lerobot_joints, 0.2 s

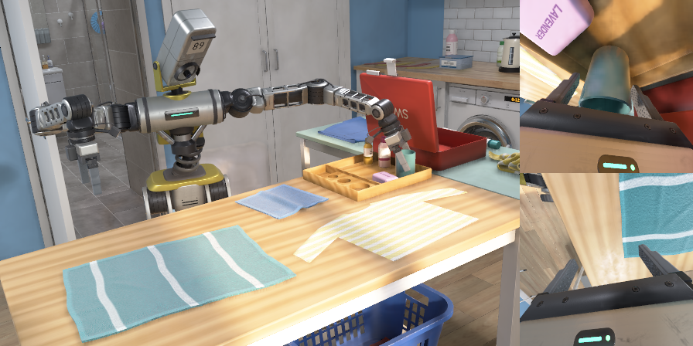R joints 106 45 -91 72 -82 104 -78, 521 -308 201, 0 0 -100, 96 28 0, 110. L joints 28 92 -38 67 83 -59 31, 373 727 57, 28 33 -90, -78 63 0, 91. Torso joints 382. Base. Camera 1960 -198 650, -92 23 -32, 26 96 -7
{"right_j1.pos": 106.4, "right_j2.pos": 45.5, "right_j3.pos": -90.8, "right_j4.pos": 72.3, "right_j5.pos": -82.2, "right_j6.pos": 103.6, "right_j7.pos": -78.4, "right_grip.pos": 100, "left_j1.pos": 28.1, "left_j2.pos": 92.4, "left_j3.pos": -37.8, "left_j4.pos": 67.1, "left_j5.pos": 83.1, "left_j6.pos": -59.0, "left_j7.pos": 30.6, "left_grip.pos": 83, "t1.pos": 381.9, "forward.pos": 0.0, "left.pos": 0.0, "turn_left.pos": 0.0}

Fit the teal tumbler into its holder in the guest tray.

{"right_j1.pos": 106.4, "right_j2.pos": 45.5, "right_j3.pos": -90.8, "right_j4.pos": 72.3, "right_j5.pos": -82.2, "right_j6.pos": 103.6, "right_j7.pos": -78.4, "right_grip.pos": 100, "left_j1.pos": 28.1, "left_j2.pos": 92.4, "left_j3.pos": -37.8, "left_j4.pos": 67.3, "left_j5.pos": 83.0, "left_j6.pos": -59.1, "left_j7.pos": 30.8, "left_grip.pos": 53, "t1.pos": 381.9, "forward.pos": 0.0, "left.pos": 0.0, "turn_left.pos": 0.0}
